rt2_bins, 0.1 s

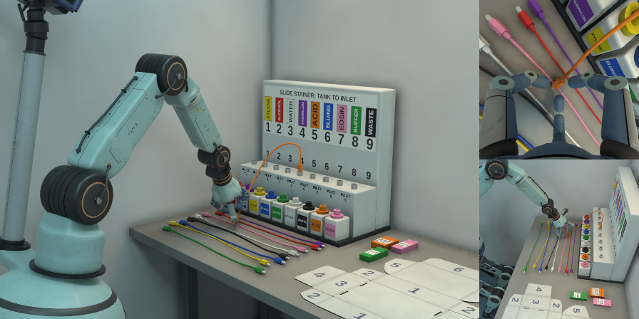R 582 200 41, 47 21 -86, 43 -90 2, 32, tips 0 -24 133, 21 12 133, -21 12 133. Base. Camera -595 -1218 610, 63 75 -21, 76 -65 0

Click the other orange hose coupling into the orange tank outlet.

0 128 128 128 128 128 126 198 128 128 128 128 128 128 128 128 128 128 128 128
